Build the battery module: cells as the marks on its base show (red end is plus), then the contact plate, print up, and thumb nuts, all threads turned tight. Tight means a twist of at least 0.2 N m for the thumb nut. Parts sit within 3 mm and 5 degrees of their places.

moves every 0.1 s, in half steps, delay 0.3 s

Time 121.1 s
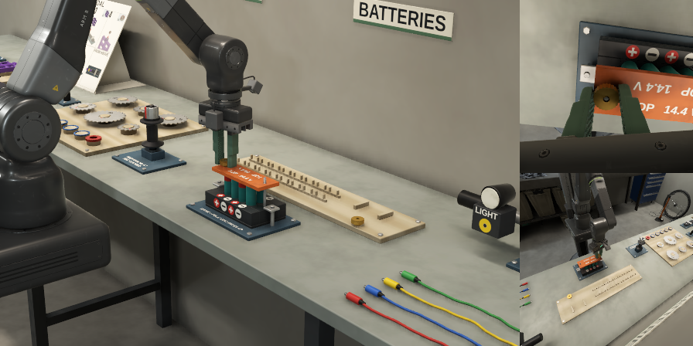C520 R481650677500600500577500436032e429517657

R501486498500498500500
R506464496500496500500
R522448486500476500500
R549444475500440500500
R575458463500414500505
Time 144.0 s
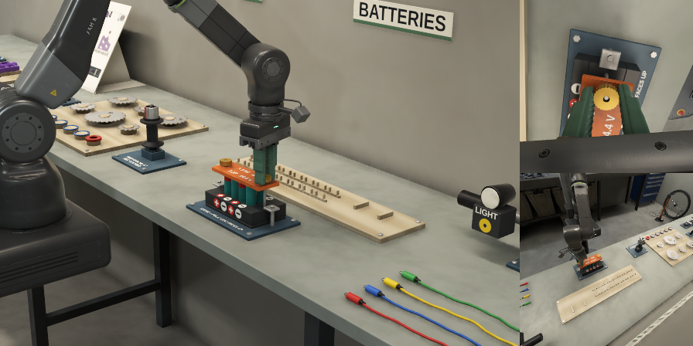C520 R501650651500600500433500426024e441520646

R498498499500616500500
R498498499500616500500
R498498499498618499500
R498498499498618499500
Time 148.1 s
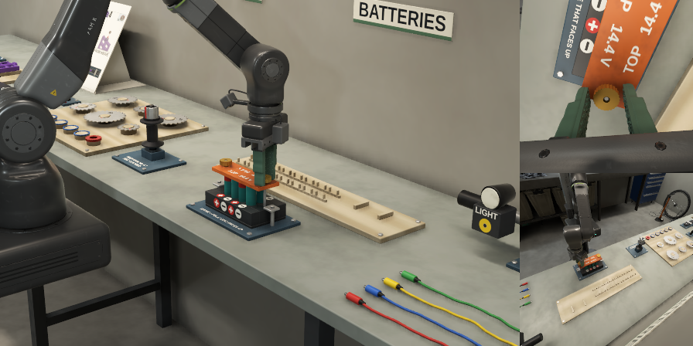C520 R501650651500600500538500592033e441520646

R498498499502392501500
R496498499500392500500
R498500499500392500500
R498500499500390500500
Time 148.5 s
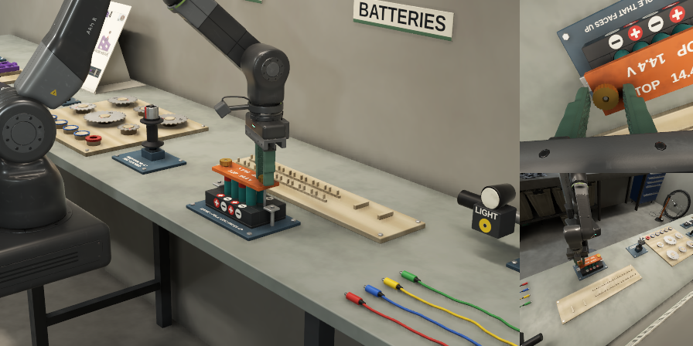C520 R501650651500600500458500591033e441520646

R498498499500390500500
R498498499500392500500
R498498499500392500500
R498498499500392500500
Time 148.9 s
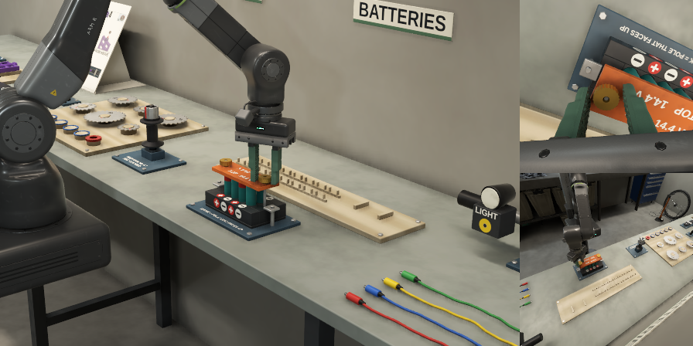C520 R501650651500600500402500520033e441520646

R497498501500392500500
R497498501500392500500
R498500499500392500500
R498500499500390500500
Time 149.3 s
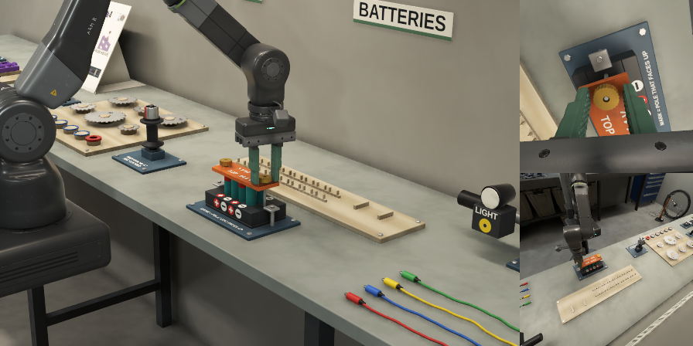C520 R501650651500600500413500450033e441520646

R496498499500394500500
R496498499500414500500
R498498499500440500477
R498498499500468500500
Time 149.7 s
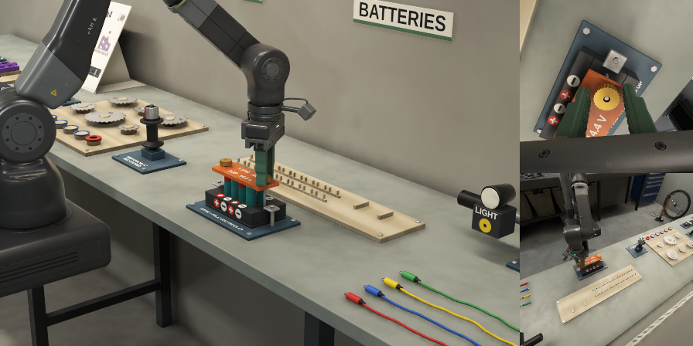C520 R501650651500600500478500402033e441521646

hold
hold
hold
hold
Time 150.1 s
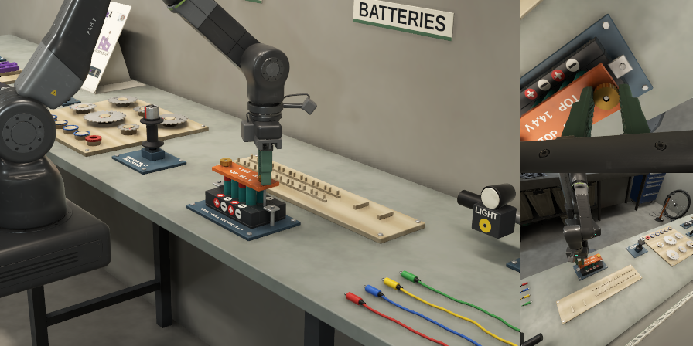C520 R501650651500600500516500401025e441520646

R498498499500530500500
R498498499500562500500
R498498499500586500500
R498498499501602498500
R498498499501608498500
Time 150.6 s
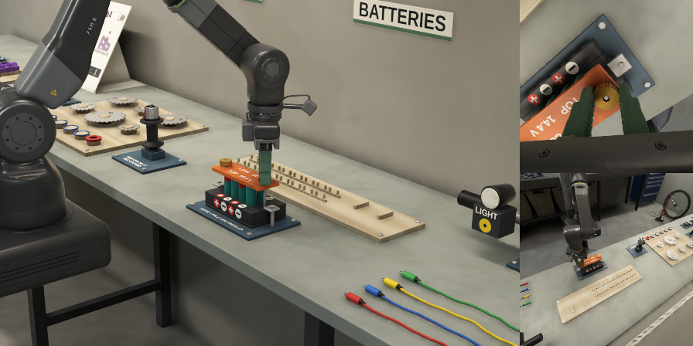C520 R501650651500600500500500400024e441520646

R498498499500608500500
R498498499500608500500
R498500499500608500500
R498500499500608500500
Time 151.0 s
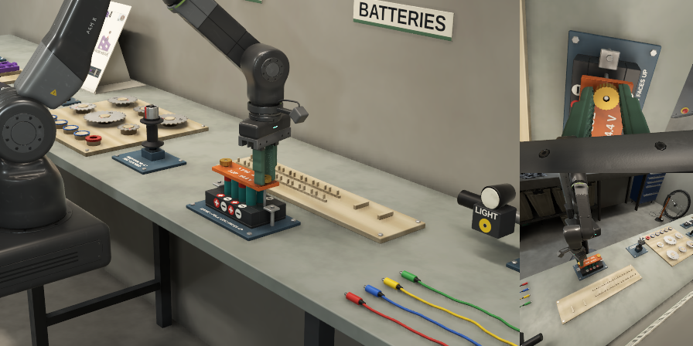C520 R501650651500600500431500428024e441520646

R498500499500608500500
R496500499500610500500
R496500499498610499500
R496500499498608499500
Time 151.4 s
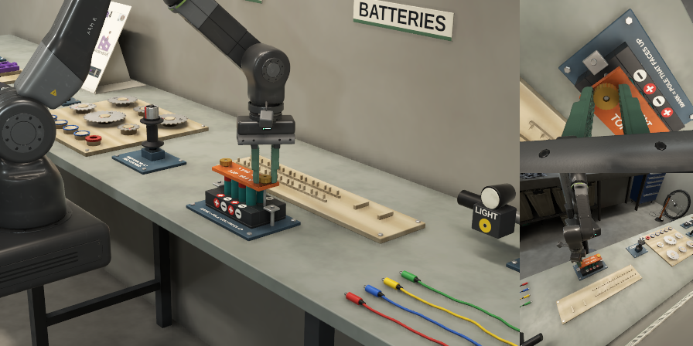C520 R501650651500600500400500502024e441521646

R496500499500608500500
R496500499501608498500
R496500499500608500500
R496500499500608500500
